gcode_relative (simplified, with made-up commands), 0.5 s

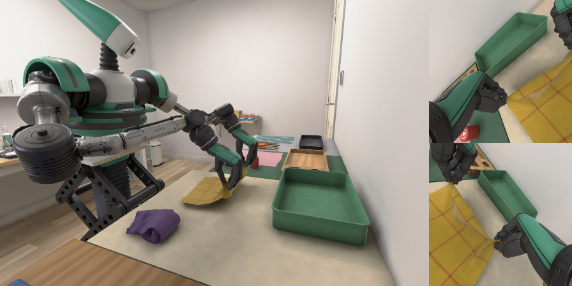R 524 -39 80, -2 -1 -100, 93 38 -2, 0, tips 15 35 124, 21 49 125, 4 48 125, -13 47 122, -28 48 109. L 524 162 82, -3 -2 -100, -100 9 3, 0, tips 14 -39 124, 22 -49 125, 5 -49 125, -12 -47 122, -27 -49 109. Base. Camera 736 -624 352, -39 89 -22, 92 39 -4

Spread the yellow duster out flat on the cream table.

T1 G91 G1 X43.7 Y-0.2 Z-43.4 A0.6 B-1.1 C0.0 S0.0
T2 G91 G1 X44.1 Y-1.6 Z-43.4 A-0.1 B-1.0 C0.0 S0.1
